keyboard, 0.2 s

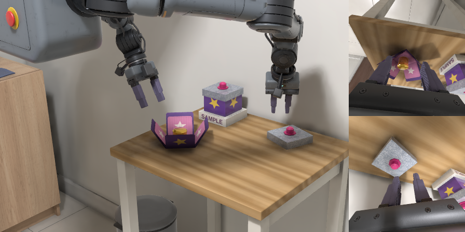R 300 594 1497, 5 93 36, -99 0 14, 30. L -94 598 1607, 33 88 -33, 71 0 70, 64. Base. Camera 708, -1 38 93, 100 4 0

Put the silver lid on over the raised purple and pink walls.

R> d24 f17 s1 e5
